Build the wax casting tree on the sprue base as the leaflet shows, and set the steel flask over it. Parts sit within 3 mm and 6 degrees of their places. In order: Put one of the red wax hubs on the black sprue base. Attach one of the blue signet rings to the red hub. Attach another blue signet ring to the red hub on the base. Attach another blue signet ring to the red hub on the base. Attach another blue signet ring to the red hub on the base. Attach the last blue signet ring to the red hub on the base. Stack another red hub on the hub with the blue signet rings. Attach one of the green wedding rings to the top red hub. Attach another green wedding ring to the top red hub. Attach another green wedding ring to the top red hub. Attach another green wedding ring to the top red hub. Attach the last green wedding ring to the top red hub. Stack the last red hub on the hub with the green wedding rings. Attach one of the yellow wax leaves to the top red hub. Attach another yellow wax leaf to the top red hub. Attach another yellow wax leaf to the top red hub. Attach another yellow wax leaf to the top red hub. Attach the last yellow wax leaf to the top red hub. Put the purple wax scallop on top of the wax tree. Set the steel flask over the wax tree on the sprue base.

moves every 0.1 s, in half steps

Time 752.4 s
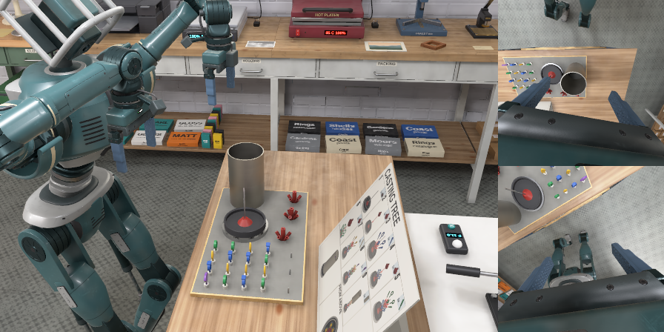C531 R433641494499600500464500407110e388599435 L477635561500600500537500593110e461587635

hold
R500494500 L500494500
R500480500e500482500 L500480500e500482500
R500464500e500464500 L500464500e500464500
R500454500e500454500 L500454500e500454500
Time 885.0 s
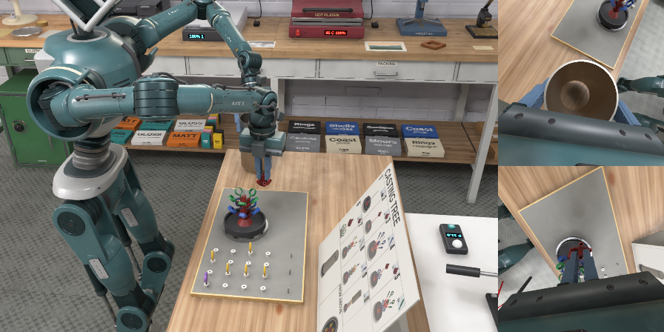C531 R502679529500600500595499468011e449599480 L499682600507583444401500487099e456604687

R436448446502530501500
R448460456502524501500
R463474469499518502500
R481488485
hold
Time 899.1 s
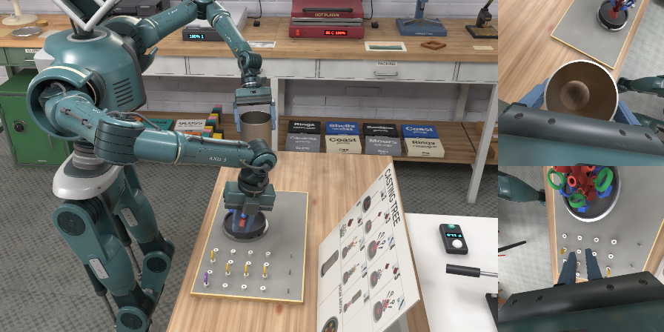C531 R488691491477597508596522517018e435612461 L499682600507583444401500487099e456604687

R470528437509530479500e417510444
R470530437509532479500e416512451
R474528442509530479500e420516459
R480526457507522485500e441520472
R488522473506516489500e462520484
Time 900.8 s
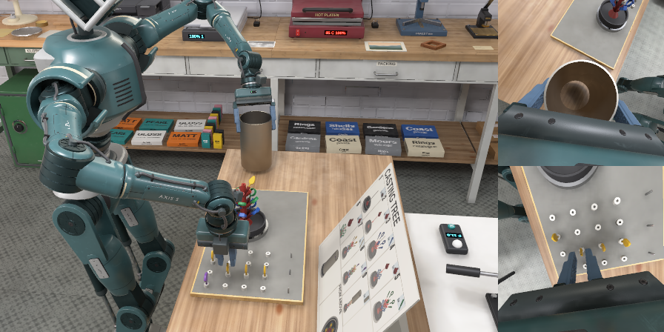C531 R480703474501598520599501488018e412618448 L499682600507583445401500487099e457604687

R497518500
R499516502
R500512500
R500508500
hold
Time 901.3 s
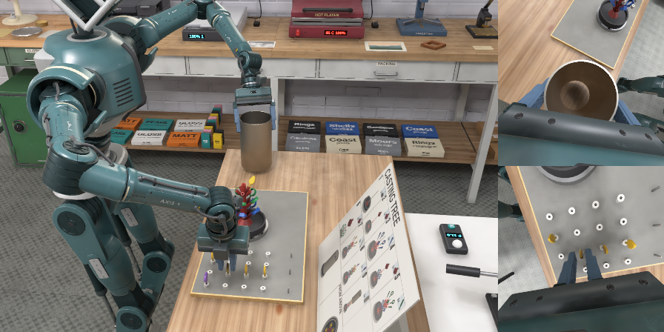C531 R480706474501598520599501488018e413619449 L499682600507583445401500487099e457604687

R498502499
R498500499500500500482
hold
hold
R500500500
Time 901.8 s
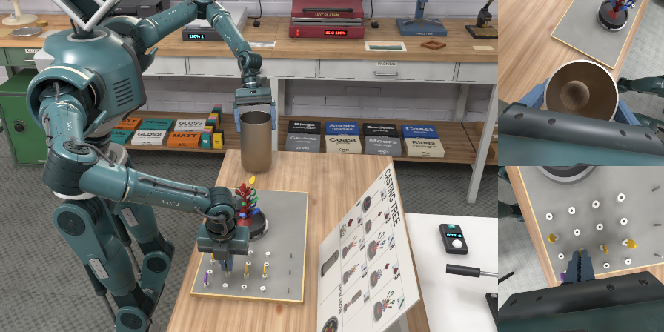C531 R480707474501598520599501488003e413619449 L499682600507583444401500487099e457604687

hold
hold
R499492502
R499482504498502499500
R499468522496510495500
R496460542494516491500
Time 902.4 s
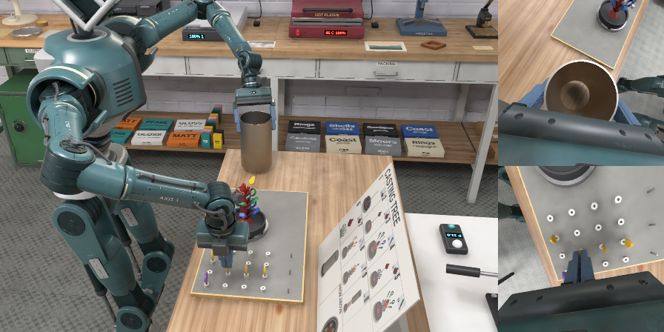C531 R480703476503598518599499485003e412618448 L499682600507583445401500487099e457604687

R497456560493524487500
R497458570491528483500
R495458576489530482500e503480502
R495458576489532482500e517476508
R495456576489532482500
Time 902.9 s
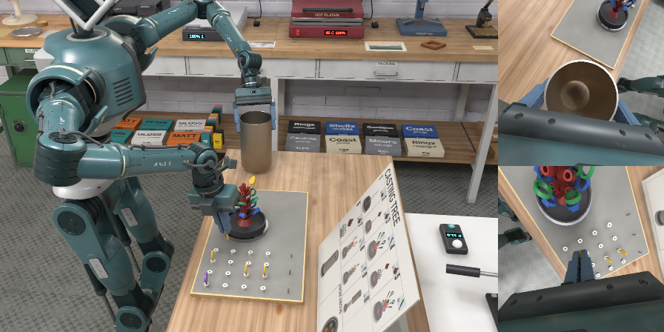C531 R480692494522597505591482462003e411613448 L499682600507583444401500487099e457604687

R493456575488532483500
R493456575488532483500
R493458575489532482500
R494458574489532482500
R494458574488532483500
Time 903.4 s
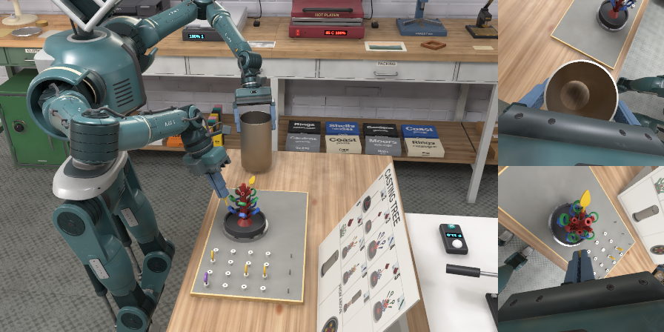C531 R478680514537592485572462442003e428607457 L499682600507583445401500487099e456604687

R505460569488532483500e594462584
R520464563488530483500
R532474547491530483500
R534490531491526486500
R526504512493518487500
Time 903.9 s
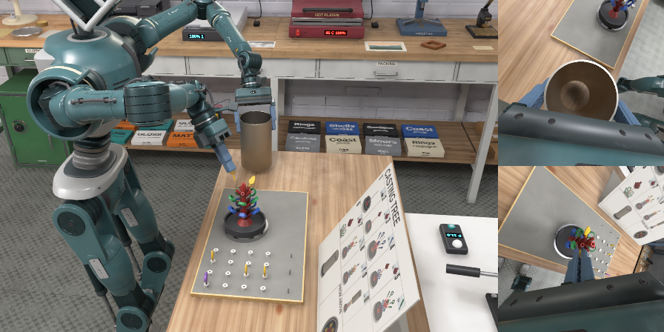C531 R484673528543583464547445431003e448600478 L499682600507583444401500487099e457604687

R512514497494512491500
R503512492
hold
hold
hold
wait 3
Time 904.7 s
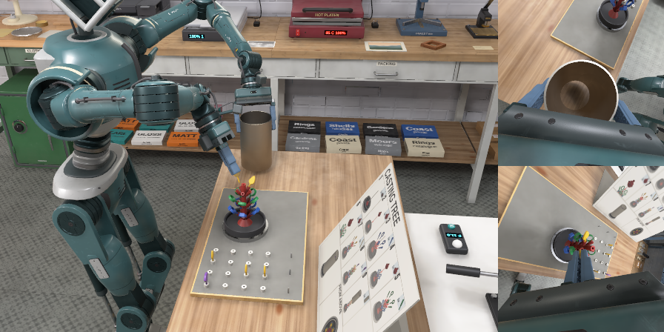C531 R486675528545580460541442430003e450602481 L499682600507583445401500487099e456604687

R498500499500502500500
R500502497500504500500
R501504496
R501506496500504500500
R502508494
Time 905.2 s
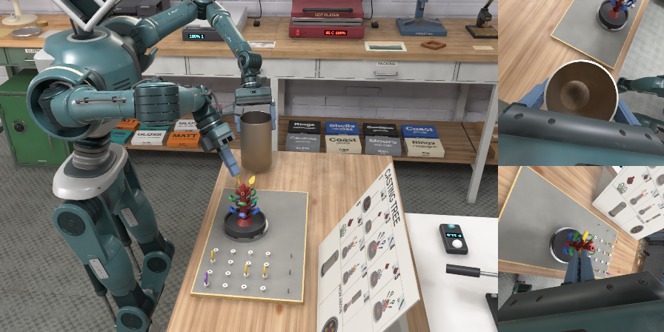C531 R486676527543580459539442428003e451602481 L499682600507583445401500487099e456604687

R502508494
R502508494
R501508496497500498500
R500508497495500496500
R501506498495500496500
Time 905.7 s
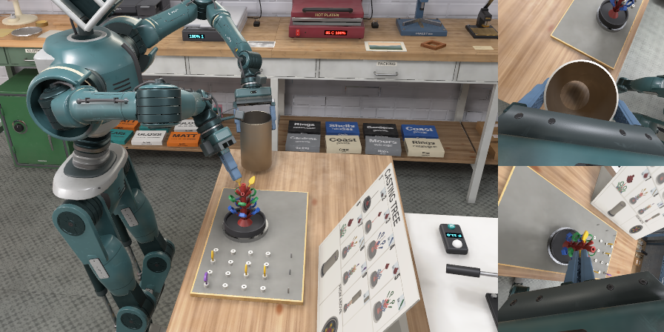C531 R487678526545578457538440430003e451604481 L499682600507583444401500487099e456604687

R500502500497500498500
R498500499
hold
hold
hold
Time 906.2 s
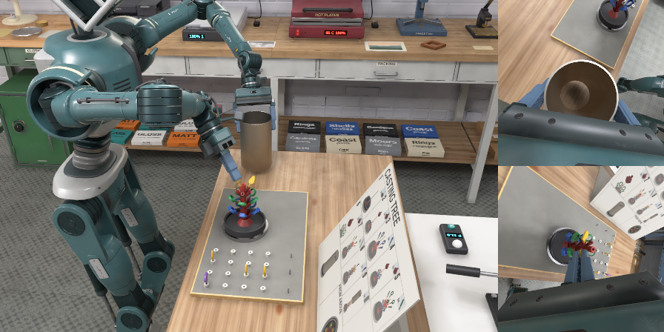C531 R487678526545578456537439430003e452604482 L499682600507583445401500487099e456604687

R500500500500500500515
hold
hold
hold
hold
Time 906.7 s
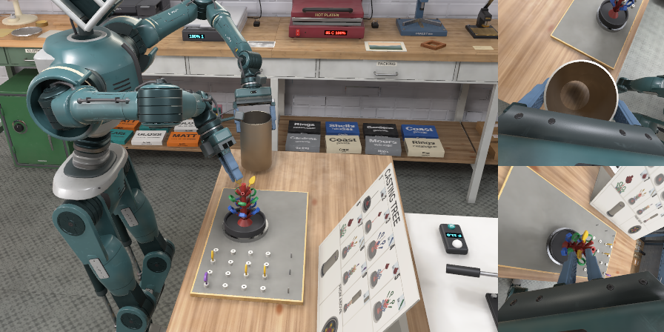C531 R487678526545578456538439430018e452604482 L499682600507583445401500487099e456604687

hold
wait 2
R495490506
R490480510500498500500
R485474503504490505500
R480476487507482510500
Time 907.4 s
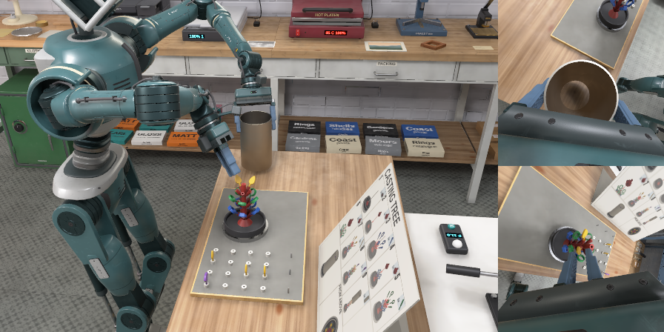C531 R485674527545580460543441431018e451602481 L499682600507583444401500487099e456604687

R476494459512476514500e438490423
R474516438515472517500e414506399
R489528429515470517500e404522402
R509532429515468517500e406528418
R526534429515468517500
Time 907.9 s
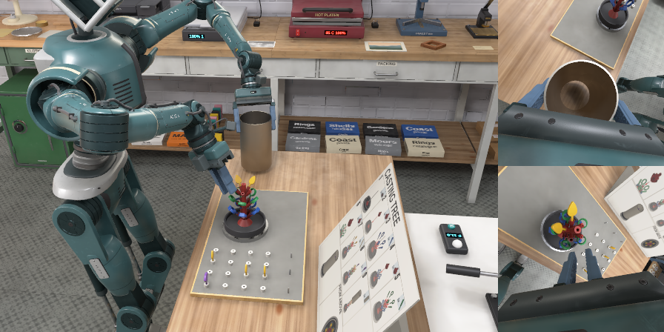C531 R483680510540590483568459439018e429605459 L499682600507583445401500487099e456604687

R535534431515470517500
R536536429515470517500
R536534429513468515500
R535536428513468515500
R533534430515468517500
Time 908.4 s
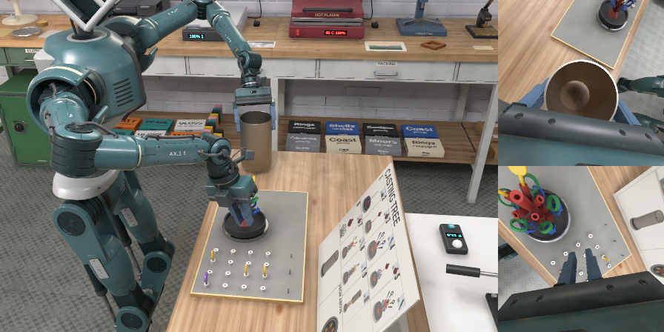C531 R492688493528596504586477455018e417612451 L499682600507583445401500487099e456604687

R533534430514468518500
R535534431512468517500
R533536430513468515500
R531534433513468515500
R522530451512474511500
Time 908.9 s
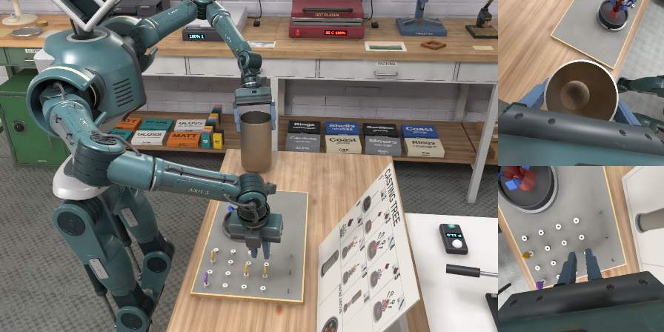C531 R501699474506597524598498482018e425619454 L499682600507583445401500487099e456604687

R512524474507482508500
R503514487502492504500
R501504496502498501500
hold
hold
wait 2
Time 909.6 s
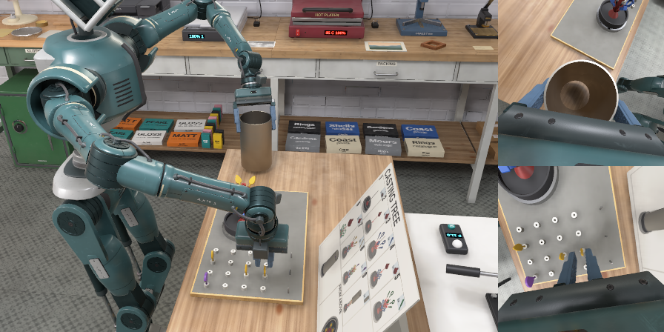C531 R502701472502596527599501487018e430622457 L499682600507583445401500487099e456604687

hold
hold
hold
R500498497
hold
hold
R498500499
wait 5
R499506502
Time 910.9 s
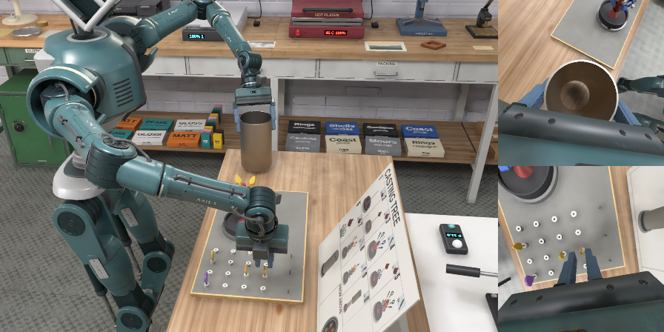C531 R502701471502596527599501487018e430622457 L499682600507583444401500487099e456604687

R500512503498498499500e508500503
R500518503e506498505
R502520501
R500520500
R500514500
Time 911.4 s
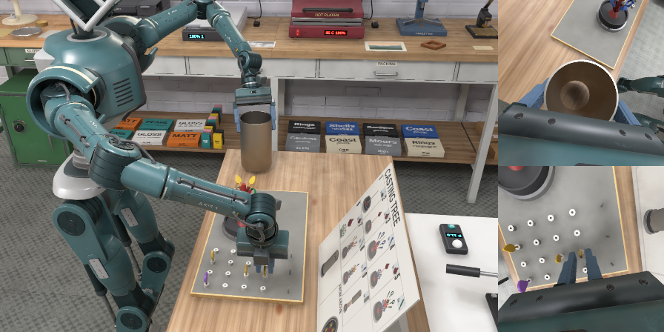C531 R502706471503596527599501488018e431623458 L499682600507583444401500487099e456604687

hold
hold
R497500500500500500482
hold
hold
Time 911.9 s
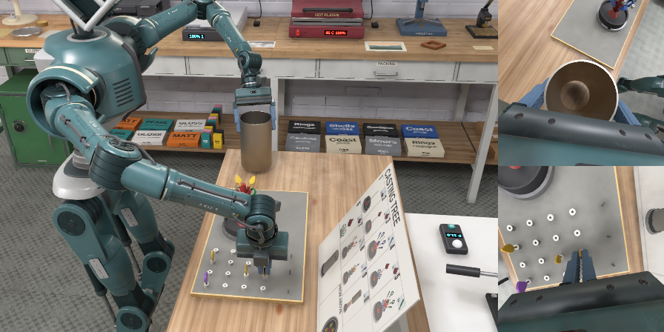C531 R502707472503596527599501488004e431624458 L499682600507583445401500487099e457604687

R500498500
hold
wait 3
R498492499
R499482502
R499468517502502507500
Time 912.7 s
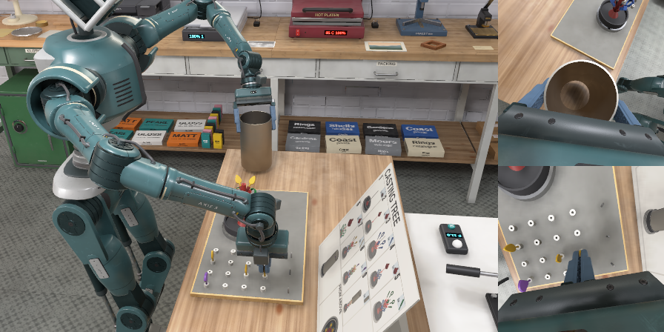C531 R502705472503596527599501488003e431623458 L499682600507583445401500487099e457604687

R498458536505506514500
R496450558506512522500
R495444572508514526500
R496440578508516529500e535474529
R495440579508516529500e539476532
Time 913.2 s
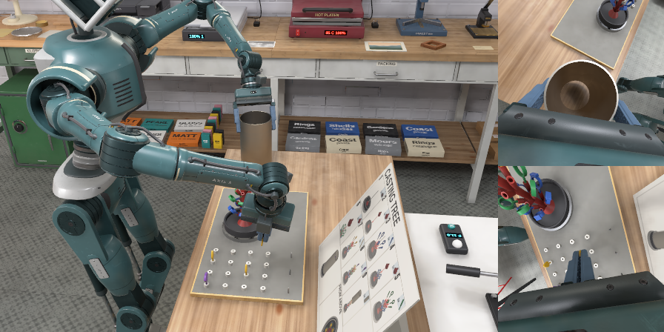C531 R502691487487594532595521478003e437618462 L499682600507583445401500487099e457604687

R497440580508516529500e533478533
R497440580510516530500e533482535
R496442578510516530500
R497444576509516527500
R495458566509514524500
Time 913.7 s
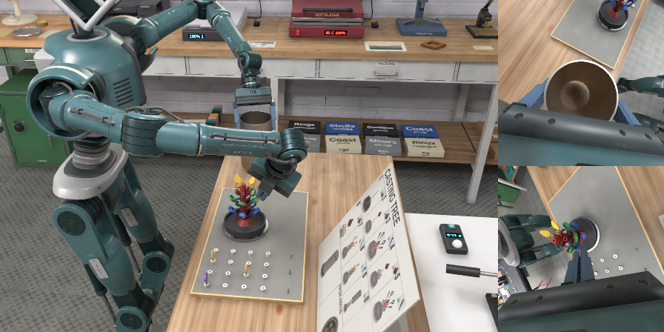C531 R501676508469585543582547467003e446613471 L499682600507583444401500487099e457604687

R490476550507512523500
R488498529505508516500
R489512512504504508500
R492512504
R497504500500502500500
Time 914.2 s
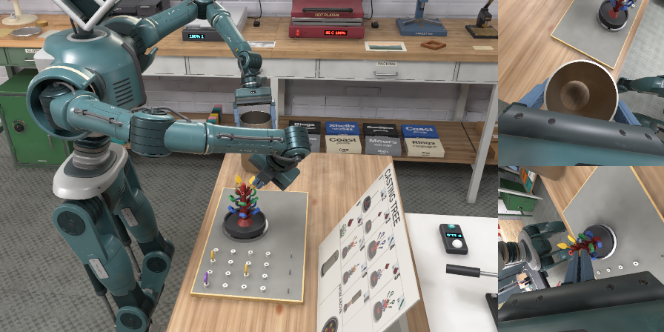C531 R499675515462579548573558464003e448615474 L499682600507583445401500487099e457604687

hold
R498498499
hold
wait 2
R497500500
R497502500
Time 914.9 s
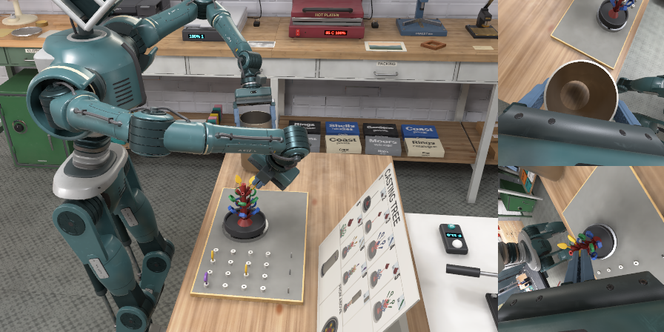C531 R499675515462579548573558463003e447615473 L499682600507583444401500487099e457604687

R496504502499498502500
R495506504
R493508502
R493508502
R493508502
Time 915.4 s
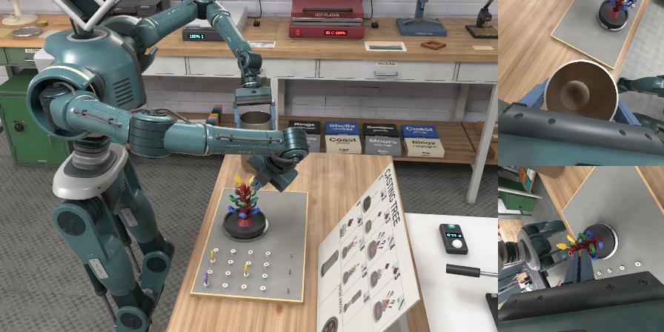C531 R498676516461579548573558464003e447616473 L499682600507583445401500487099e457604687

R493508502500500503500
R494508501501500506500e507500508
R497506500502500507500
hold
hold
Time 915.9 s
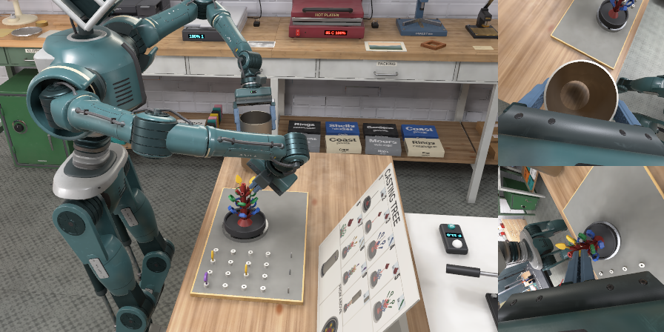C531 R497678516458577548571561464003e448616474 L499682600507583444401500487099e457604687

hold
R497500500499504502500
R497500500496506502515
hold
hold
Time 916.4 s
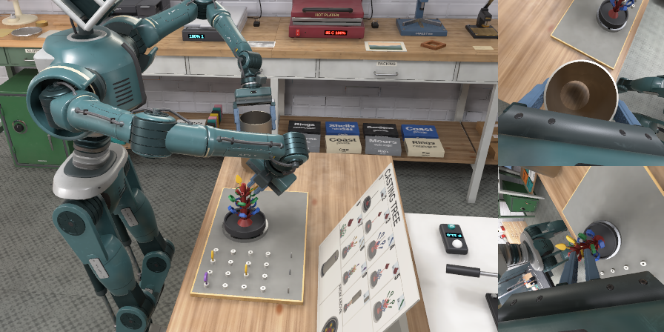C531 R497678516459577548569561461014e448616474 L499682600507583445401500487099e457604687

hold
hold
hold
R505490496
R507486490500498497500
R497494478498494489500
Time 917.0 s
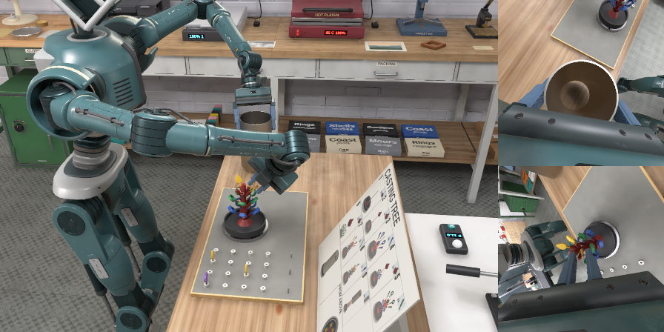C531 R498677516459578548570560462018e448616474 L499682600507583445401500487099e457604687

R478512463496490482500
R460528450493486472500
R450540444491482468500e431490435
R445544443493480467500e424490437
R445544443493480467500e419500441
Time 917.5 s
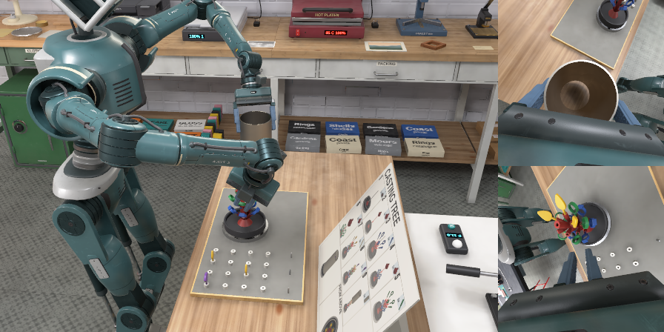C531 R488684503473588539587540470018e434613460 L499682600507583445401500487099e456604687

R445544443491482466500
R445546443490482467500
R447544444490482467500
R452544448491482468500
R463536462494486475500
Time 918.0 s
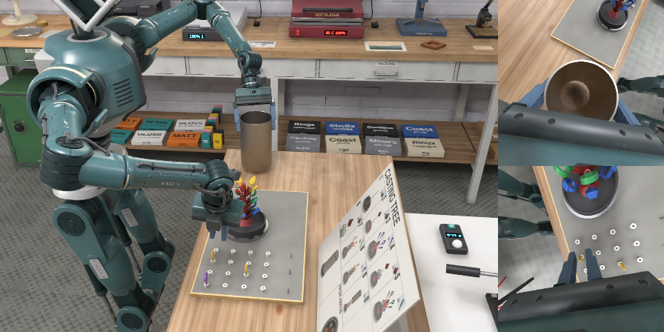C531 R474697488496596528598509484018e410617447 L499682600507583444401500487099e456604687

R477528477496490482500
R490516490
hold
R500500500
hold
hold
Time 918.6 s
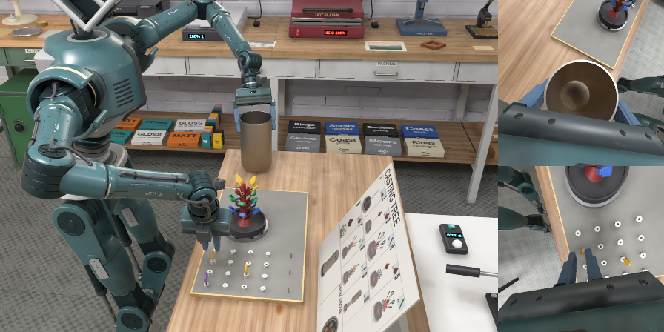C531 R471701485502596527599501488018e404619446 L499682600507583444401500487099e456604687

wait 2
R500506500
R500514500
R498522499
R497524500
R497520500
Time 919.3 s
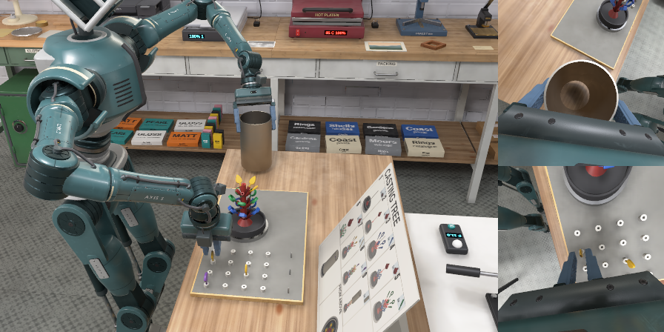C531 R471705485502596527599501488018e405620446 L499682600507583445401500487099e456604687

R500514500
hold
hold
hold
R498500499500500500482
hold
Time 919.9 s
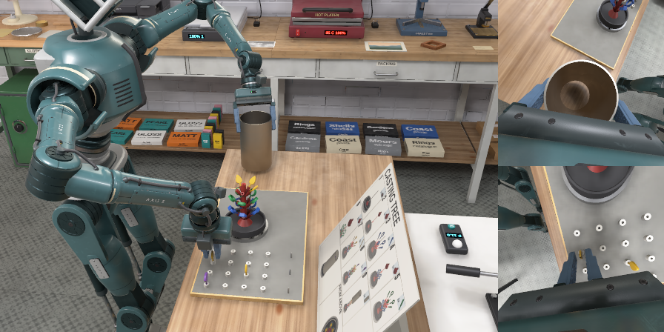C531 R471707485502596527599501488018e406621446 L499682600507583444401500487099e456604687

hold
hold
hold
hold
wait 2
R499490502
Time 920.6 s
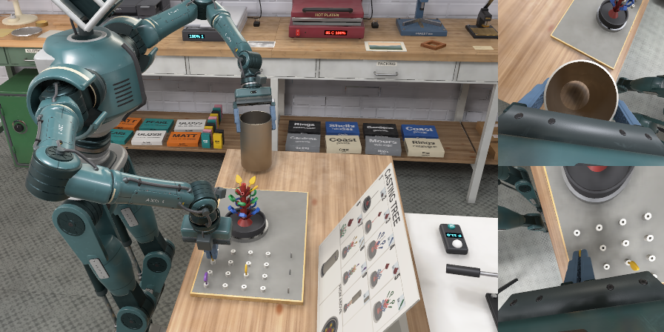C531 R471707485502596527599501488003e406621446 L499682600507583445401500487099e456604687

R501480506500498497500e499488502
R505462519500496490500
R509448537501492483500
R512438554501488473500
R514434564500486467500
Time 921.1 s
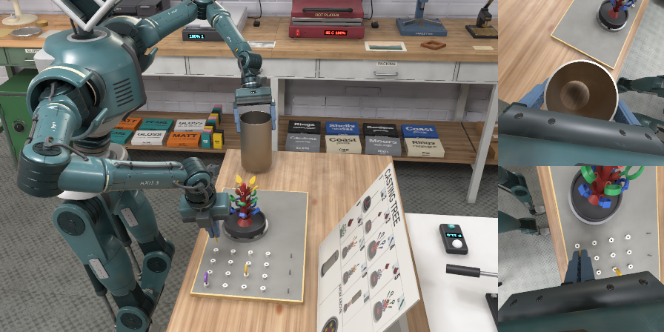C531 R473694494515595527599486495003e402618446 L499682600507583444401500487099e457604687

R517430571501486466500
R515430572501486466500
R515430572502486464500
R515432569502486464500
R515446559500488467500
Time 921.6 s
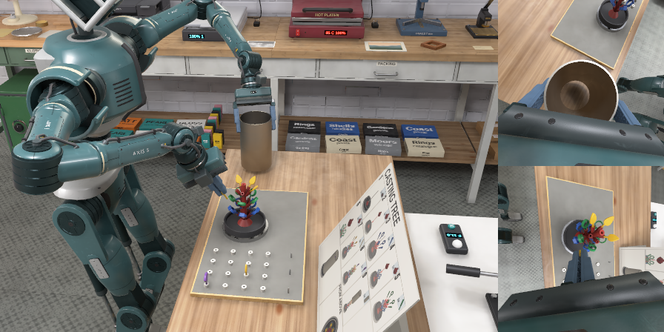C531 R478676513541586531589455507003e400616445 L499682600507583445401500487099e457604687

R518464549499488472500
R517490528500492480500e513494503
R513508510501494488500
R504510501502498494500
R500506500
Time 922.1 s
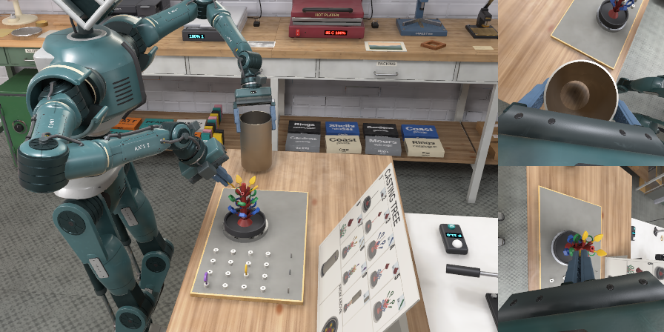C531 R481675518550580533582444511003e403616446 L499682600507583444401500487099e457603687

hold
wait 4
R500500500
R501502498
R503504500499498502500
R503506500
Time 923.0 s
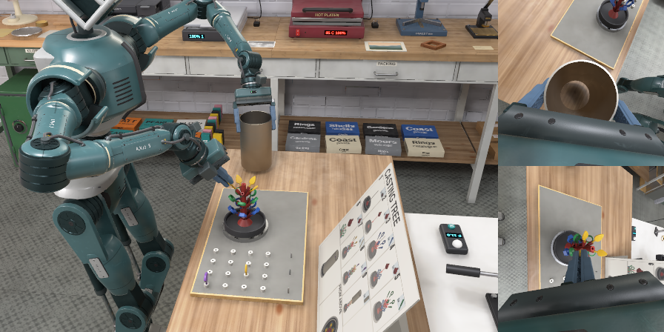C531 R482676518550580533582444512003e404616446 L499682600507583445401500487099e457603687

R504508501
R504508501
R504508501
R504508498500498497500
R504506498500498493500
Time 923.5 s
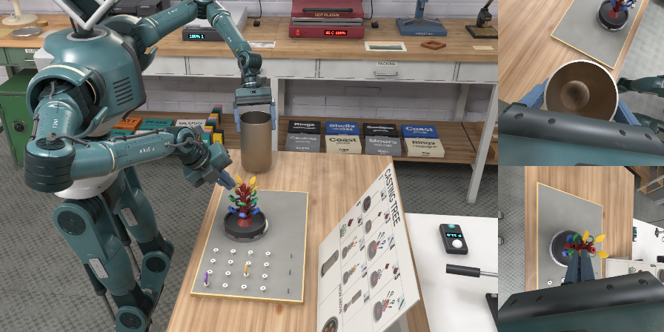C531 R483678518550580534581443513003e405616446 L499682600507583444401500487099e457603687

R501504498502498494500
R500504500501498496500
hold
hold
hold
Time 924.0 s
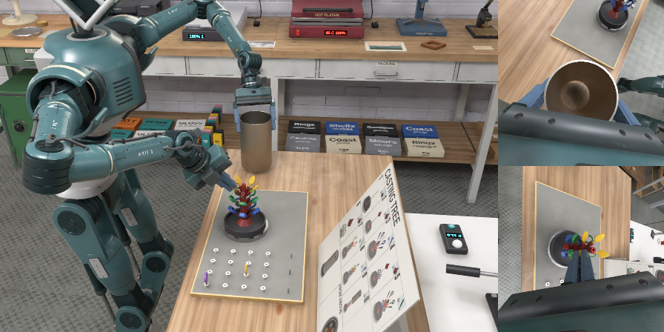C531 R484679518552578535580441513003e404617446 L499682600507583444401500487099e457603687

R498498499497496500500
R498498499496494499515
R500500500496494499500
hold
hold
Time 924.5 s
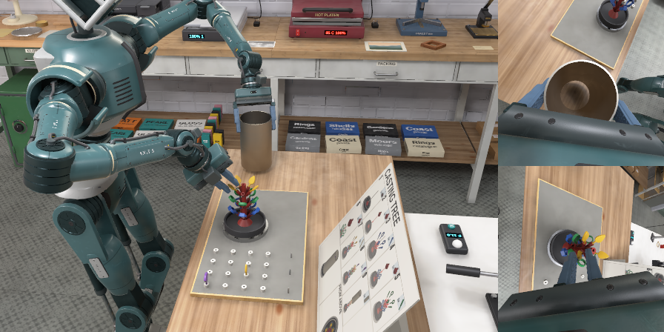C531 R484679518551579535579441518018e405617446 L499682600507583444401500487099e457603687

hold
hold
R491490498
R488486493500502503500
R491494473498506509500
R500510450498510519500
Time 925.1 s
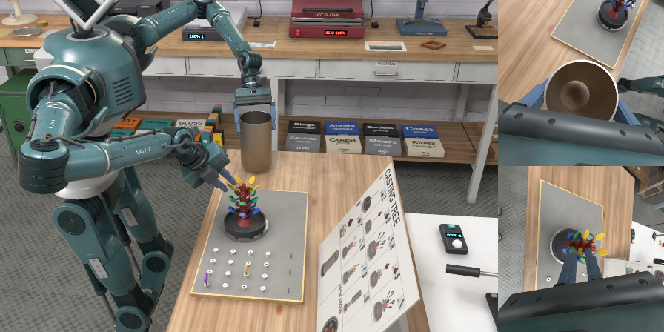C531 R482677516549580533581444517018e402616446 L499682600507583444401500487099e457603687

R512528431498514526500
R519542419497516530500
R520548415496516535500
R520546415496518535500e536494509
R520546415497518533500e543494513
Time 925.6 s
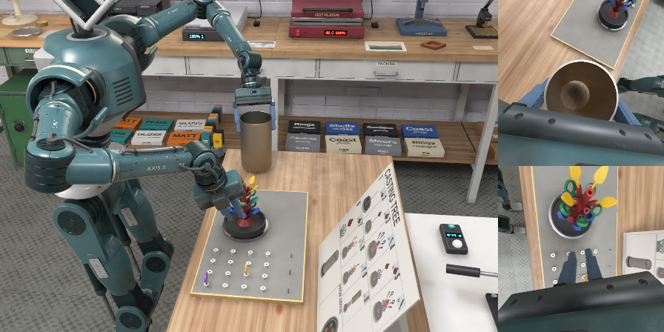C531 R486688495529592526595469505018e406616447 L499682600507583445401500487099e457603687

R520546415497518533500e545496514
R520546415495518534500
R517544422496516532500
R512538444496512525500
R507528468498510516500
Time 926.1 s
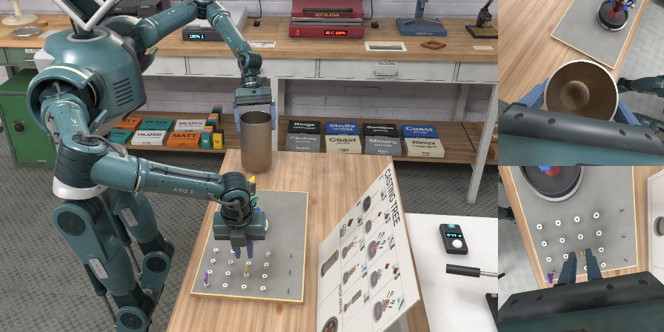C531 R491699475504598521600497491018e419617451 L499682600507583445401500487099e457604687

R502516484498506509500
hold
hold
hold
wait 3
R500504500
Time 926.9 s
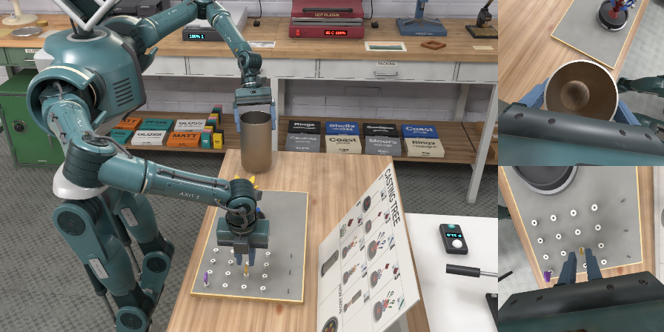C531 R491701473501598520599501488018e422618452 L499682600507583445401500487099e457604687

R500512500
R500520500
R498522499
R498518499
R498512499498500499500
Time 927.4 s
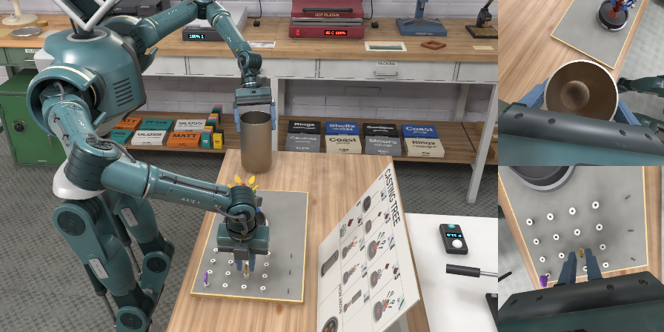C531 R491706473501598520599501488018e423620453 L499682600507583445401500487099e457604687

R500506500
hold
hold
R498500499500500500482
hold
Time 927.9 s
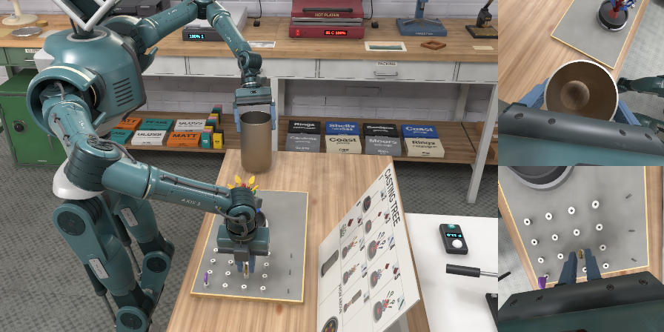C531 R491707473502598519599501488016e423620453 L499682600507583445401500487099e457604687

hold
hold
hold
hold
R500490500
R499482502
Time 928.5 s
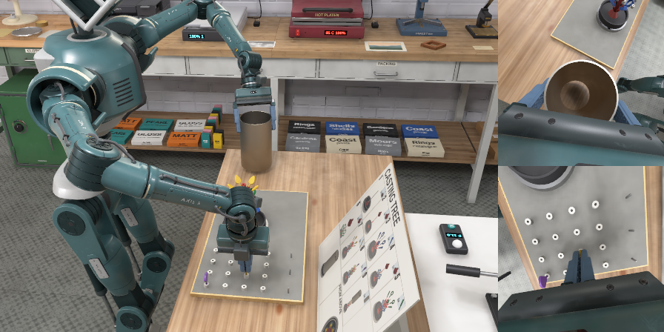C531 R491705473501598519599501488003e423620453 L499682600507583445401500487099e457604687

R498474509503508502500e496484499
R498470516506518505500
R497470523510524507500
R495472526511530508500
R495474529513534510500
